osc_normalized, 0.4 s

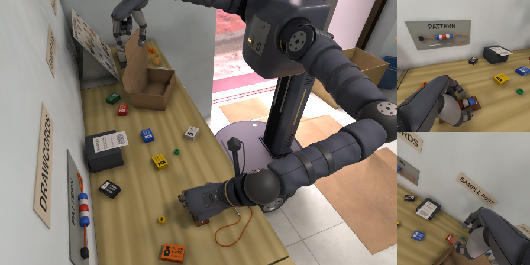R 588 86 300, 0 0 -100, 100 0 0, 21, tips 15 22 124, 15 72 125, 6 44 75, -10 40 66, -21 39 59. L 514 472 35, 3 -57 -82, -100 -6 0, 20, tips 15 -22 124, 15 -72 125, 6 -43 73, -10 -41 64, -21 -39 59. Base. Camera 625 849 628, -23 -70 -68, -95 30 1

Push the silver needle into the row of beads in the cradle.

[0.000, 0.000, 0.000, 0.000, 0.000, 0.000, 0.57, 0.000, 0.000, 0.000, 0.000, 0.000, 0.000, 0.000, 0.000, 0.000, 0.000, 0.000, 0.000, 0.000, 0.000, 0.000, -0.012, 0.003, 0.093, 0.077, -0.009, 0.013, 0.58, 0.000, 0.000, 0.000, 0.000, 0.000, 0.000, 0.000, 0.000, 0.000, 0.001, 0.008, 0.007, 0.000, 0.000, 0.000, 0.000, 0.000, 0.000]
